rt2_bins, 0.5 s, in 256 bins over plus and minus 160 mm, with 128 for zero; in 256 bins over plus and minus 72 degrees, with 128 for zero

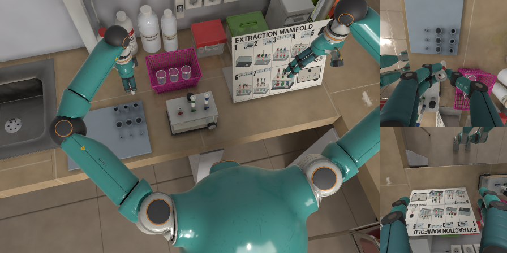R 386 -334 386, 0 1 -100, 0 100 1, 126, tips 0 -75 146, 12 74 147, -12 74 147. L 546 246 244, -5 2 -100, 100 0 -5, 3, tips 0 10 145, 12 -10 146, -12 -10 146. Base. Camera -47 169 1156, 38 -10 -92, -23 -97 1

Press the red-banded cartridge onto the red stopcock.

0 128 128 128 128 128 128 0 128 128 128 128 128 128 128 128 128 86 50 133 128 128 128 255 128 128 128 128 128 128 128 128 128 128 128 128
